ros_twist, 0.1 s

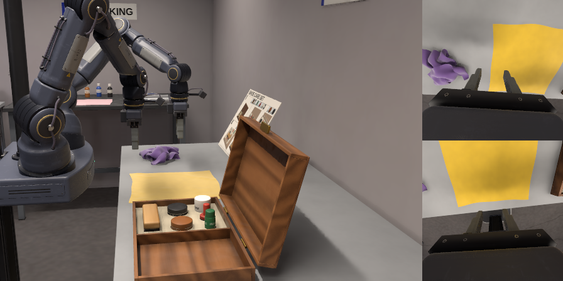R 322 -13 1004, 0 0 -100, -3 -100 0, 44. L 486 130 1003, 0 -1 -100, -3 -100 1, 50. Base. Camera 318 -1468 1366, 17 96 -24, 98 -17 1

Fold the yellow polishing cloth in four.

right_twist: {linear: {x: -0.003, y: 0.000, z: -0.027}, angular: {x: 0.00, y: 0.00, z: 0.00}}
right_gripper: {position: 0.044}
left_twist: {linear: {x: 0.020, y: -0.031, z: -0.029}, angular: {x: 0.00, y: 0.00, z: 0.00}}
left_gripper: {position: 0.050}
cmd_vel: {linear: {x: 0.000, y: 0.000}, angular: {z: 0.00}}
